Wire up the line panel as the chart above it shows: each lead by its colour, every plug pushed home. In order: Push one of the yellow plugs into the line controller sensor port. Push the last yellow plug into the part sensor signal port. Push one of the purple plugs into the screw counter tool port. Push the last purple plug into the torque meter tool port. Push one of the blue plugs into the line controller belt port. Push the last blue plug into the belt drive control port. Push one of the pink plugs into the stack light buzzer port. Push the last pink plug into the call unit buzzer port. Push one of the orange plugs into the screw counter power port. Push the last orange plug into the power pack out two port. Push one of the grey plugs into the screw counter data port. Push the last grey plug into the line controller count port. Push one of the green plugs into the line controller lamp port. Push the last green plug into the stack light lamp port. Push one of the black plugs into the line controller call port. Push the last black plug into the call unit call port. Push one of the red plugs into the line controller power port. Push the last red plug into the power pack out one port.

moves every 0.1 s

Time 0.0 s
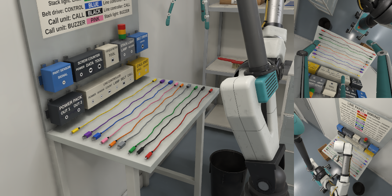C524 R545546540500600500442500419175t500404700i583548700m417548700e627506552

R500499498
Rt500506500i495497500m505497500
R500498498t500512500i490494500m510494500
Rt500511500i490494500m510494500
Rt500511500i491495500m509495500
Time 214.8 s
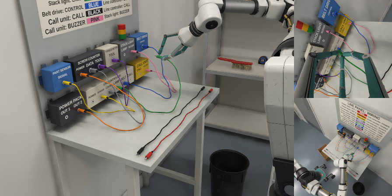C524 R515588570439565546552576461013t500476700i507501697m493501697e646541552

R445499534500490501500
R448500532501492501500
R454501529501494501500e462492507
R460501524
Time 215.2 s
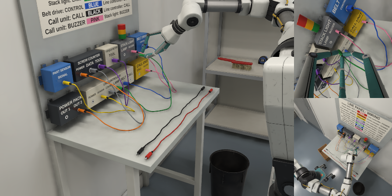C524 R496589580435565539556576467013t500476700i507501697m493501697e632537555

R469500519
R476501514
R485500508
hold
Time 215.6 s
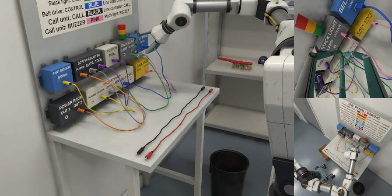C524 R487590586434565538556576468013t500476700i507501697m493501697e624536555

hold
hold
hold
hold
R497500501499499498500
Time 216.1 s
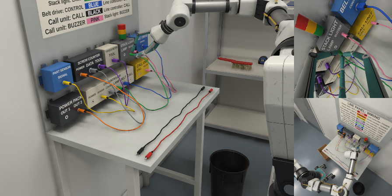C524 R486589586434564539556577468013t500476700i507501697m493501697e623536556

R493501503498499496500
R491501505497499496500
R491500504498499497500
R493499503
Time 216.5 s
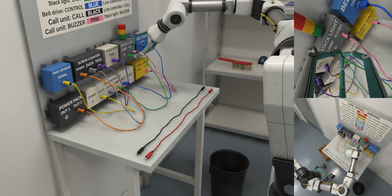C524 R484590587436568536559574467013t500476700i507501697m493501697e619535556

R493498502
R493498502
R494497503
R496497502
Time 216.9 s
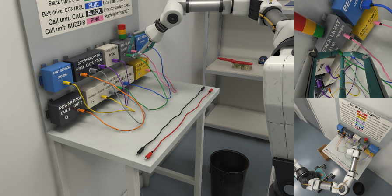C524 R482590589436568536560573467013t500476700i507502697m493501697e617535556

hold
hold
hold
R495498501
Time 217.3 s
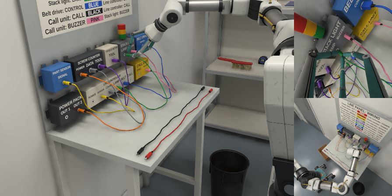C524 R481590589436568536559573467014t500476700i507503697m492502697e616535556

R492497503
R489496504
R490496504
R490494505
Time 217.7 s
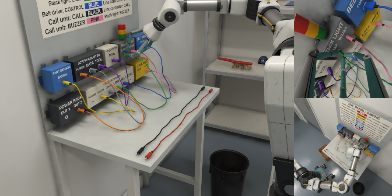C524 R479589590437569536560573466016t500476700i507507697m492506697e614535555

R490495505501500501500i488492495m513493495
R489495505m513491495
R489496505
Ri487492495m512492495
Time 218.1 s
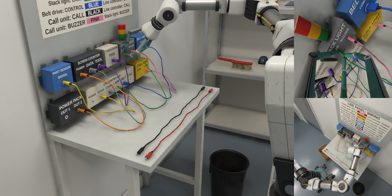C524 R478588591437569536560573466020t500476700i507510698m492510697e612535555

hold
hold
hold
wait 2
R497501500t500506500i507496502m493497502
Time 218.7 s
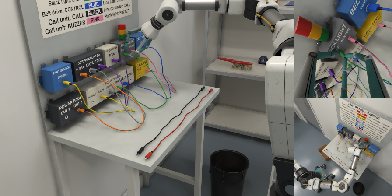C524 R478588591437569536560573466022t500476700i506512698m492511697e611535555

R500504497
R503506496t500506500
R507506493t500503499i498496499m502498500e509501500
R510501493t500507497i490494496m510494497
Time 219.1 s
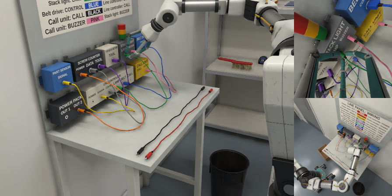C524 R478590591436568536559573467019t500483699i513507699m486508699e613535555

R508498494t500501500i501500500m500500501
R506492494t500502500i498499500m501500500
R507486494t500498502i505503502m495503502
R513478490t500499501i503502501m497502501
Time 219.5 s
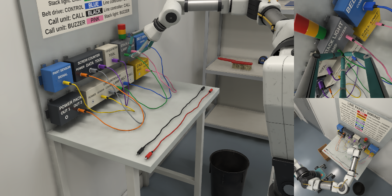C524 R480589590436568536559574467012t500486699i510506698m489506699e616534555

R521475485m498501501
R532475479500498501500
R541477473501496501500
R548482466501491502500
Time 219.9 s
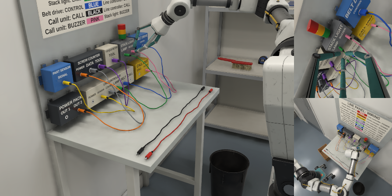C524 R490581584435567535559574468018t500485700i513508699m487508700e626534555

R550488460501487503500e562522491
R547496452501484502500e561526489
R541503446500481501500e554529488
R531507440500478500500e542525488
